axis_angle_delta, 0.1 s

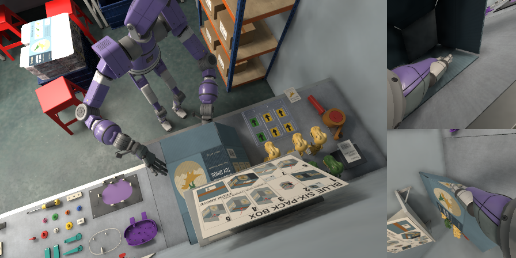R 616 -335 1102, 75 57 34, 48 -12 -87, 29, tips 56 104 75, 27 143 97, 4 153 102, -17 143 99. L 598 -64 770, 11 -18 -98, -79 59 -19, 30, tips 56 -104 74, 27 -143 97, 5 -154 101, -18 -145 97. Base. Camera 914 -304 2097, -30 17 -94, 66 75 -8

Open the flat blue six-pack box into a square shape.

right position: 0.0 0.3 -0.2; rotation: -0.13 -0.27 0.95 0.8; gripper: 2.9; thumb: 0.0 0.0 0.1; middle: 0.0 0.0 0.1; ring: -0.4 -0.2 0.2
left position: -0.8 0.0 -1.3; rotation: 0.49 0.87 0.09 4.5; gripper: 1.5; thumb: 0.1 0.0 0.0; index: 0.0 0.1 0.1; middle: -0.5 0.9 0.9; ring: -0.2 0.4 0.4
